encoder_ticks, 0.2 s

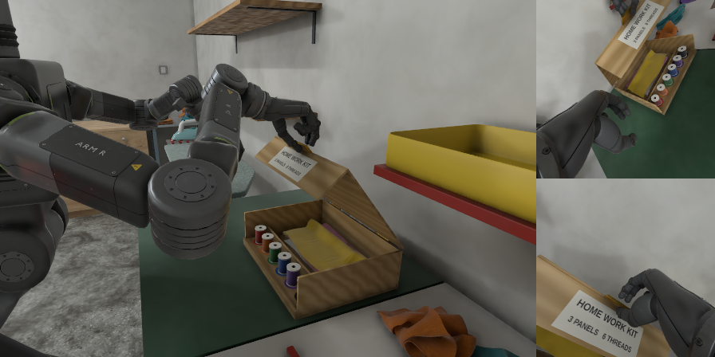R joints 67 37 -55 115 22 -83 58, 563 -138 327, 46 1 -89, 89 2 46, 14, tips 15 32 125, 24 61 125, 6 61 125, -10 40 66, -21 39 60. L joints 66 45 -60 121 57 -80 39, 441 114 233, 0 0 -100, -87 50 0, 34, tips 15 -22 125, 24 -71 126, 6 -72 126, -10 -41 66, -21 -39 60. Torso joints 328. Base. Camera 220 -794 492, 35 88 -32, 93 -37 -1
2805,2473,1421,3360,2298,1101,2707,14,15,32,125,24,61,125,6,61,125,-10,40,66,-21,39,60,2797,2560,1368,3429,2699,1138,2487,34,15,-22,125,24,-71,126,6,-72,126,-10,-41,66,-21,-39,60,328,0,0,2048

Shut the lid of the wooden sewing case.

2752,2500,1409,3429,2231,1103,2747,14,14,32,124,23,60,124,6,62,125,-10,40,66,-21,39,60,2797,2560,1368,3429,2699,1138,2487,34,15,-22,125,23,-72,126,6,-72,126,-10,-41,65,-21,-39,60,328,0,0,2048
